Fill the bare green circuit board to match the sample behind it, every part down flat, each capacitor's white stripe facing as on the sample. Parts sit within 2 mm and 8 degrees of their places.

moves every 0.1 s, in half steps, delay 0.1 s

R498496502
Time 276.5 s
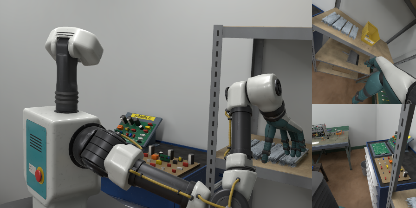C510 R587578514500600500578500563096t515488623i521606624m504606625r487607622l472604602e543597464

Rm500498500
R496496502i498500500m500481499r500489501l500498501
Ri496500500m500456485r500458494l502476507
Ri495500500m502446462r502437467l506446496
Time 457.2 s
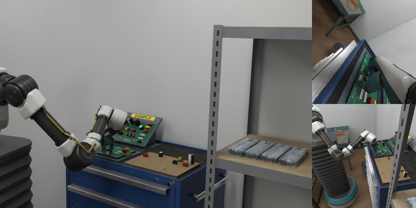C510 R445639710517594529418497557008t514530624i515561626m506544568r490541560l479540555e428616615

hold
R498500500
R498504500
hold
hold
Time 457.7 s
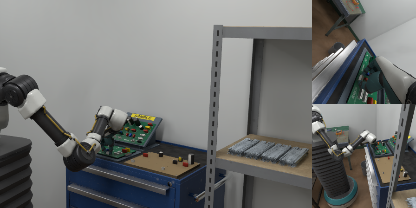C510 R445640710517594529418497557008t515530624i515561626m506544568r490541560l479540555e428616615

hold
Rt500503499i500497499
Rt499500500i500499500
Rt500498500i500502500
R498494498t500496500i499504500
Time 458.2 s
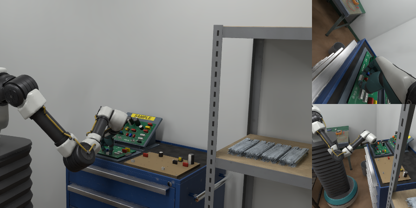C510 R445640710517594529418497557009t514529625i515562626m506544568r490541560l479540555e428616615

R500488498t501490500i500512500m500500502r500500502l500500501
R504482500t501490500i500513500l500500502
R516476500t501494500i500508500m500501503r500501503
R530474499m500500502r500500502l500500502
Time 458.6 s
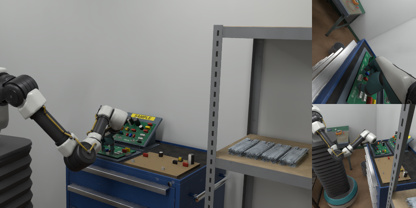C510 R446637710517594529418497557024t515520625i515574626m506544569r490541562l478540556e430614615

R552476496m500499504r500500502
R570480496r500500502l500500502
R588486494i500500499m500500502r500500502
R598490493m500500501
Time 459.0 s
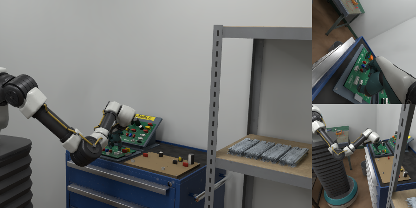C510 R461633709516594529418497557025t515519625i515575626m506543573r490541565l478540559e437607617

R602494492r500499501l501499501
R600498495
R588502494
R572504496502500498500
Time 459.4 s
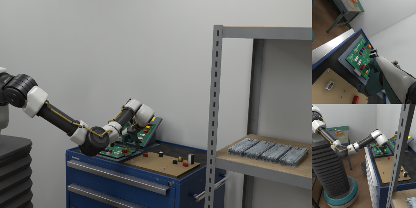C510 R480633708516594530418496557025t515519625i515575625m506543574r490540566l479539560e442599625

R552506496
R534508496
R516508496
R504506498
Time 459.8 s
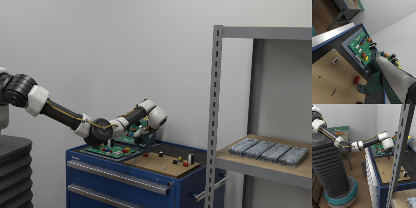C510 R491636708517594530418496557025t515519625i515575625m506543574r490540566l479539560e444594632

R498502498
R496498498
hold
hold
hold
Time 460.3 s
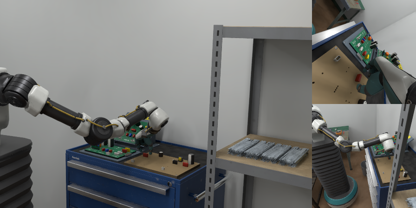C510 R491637707517594530418496557025t515519625i515575625m506543574r490540566l479539560e443594632

R496508498t500505500i500496500
R496518498
R496516498t500505500i500496500
R498504498500500500500t500505500i500496500
R498498498i500496500
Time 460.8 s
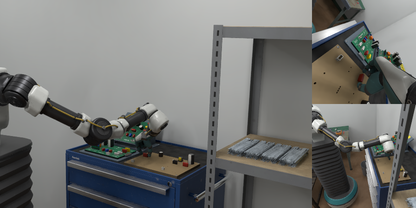C510 R491640708517594530418496557018t515524625i515571625m506543574r490540566l479539560e443595633

Rt500504500i500496500
Rt500505500i500496500
Ri500496500
Rt500501500i500499500
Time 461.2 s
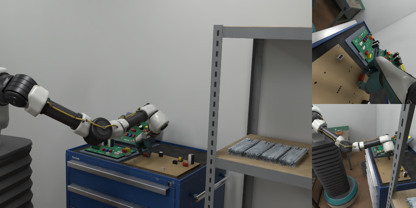C510 R491640708517594530418496557012t515528625i515567626m506543574r490540566l479539560e443595633

Rt500505498i500496499m500500499r500500499l500500499
Rt500507498i500494498m500500497r500500497l500500497
R496494498t500508498i501492498l501500497
R496488498m500500497r500500497
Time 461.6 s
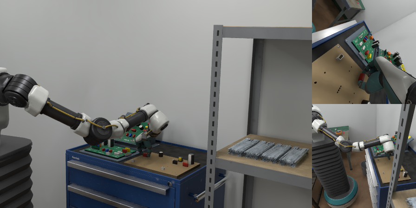C510 R491640708517594530418496557010t515529624i515566625m506543571r490540563l479539557e443595633

R496482498m500500497r500500497l501501498
R490472499m500500497l500500498
R482464504m500500497r500500497l500500498
R465462512m500500497r500501497l500500498
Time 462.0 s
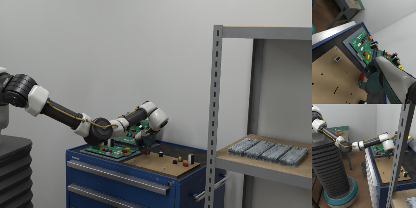C510 R490636708517594530418496557010t515529624i516566625m506543568r490540560l479539555e443595631

R444466522
R427474530
R417482536m500501498r500501499l500501499
R410490540
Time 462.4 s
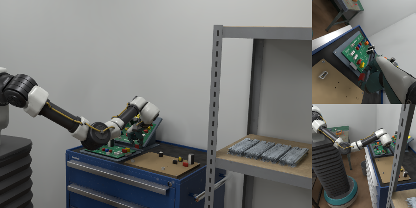C510 R477631714517594530418497557011t515529624i516566625m506544565r490541558l479540553e440600630

R410494540
R410498538
R415502536
R425508533
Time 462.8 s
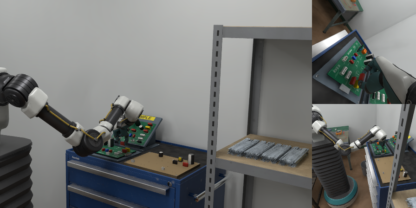C510 R457631723517594530418496557011t515529624i516566625m506544564r490541558l478541553e431608634

R437512527
R452516520
R467520514
R481516506
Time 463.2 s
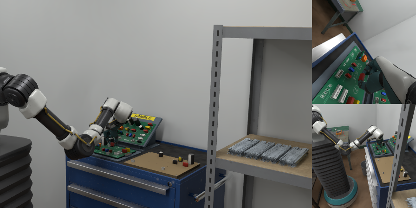C510 R448635727517594530418496557011t515529624i516566625m506544564r490541558l478541553e423613637

R492512501
hold
R496502498
hold
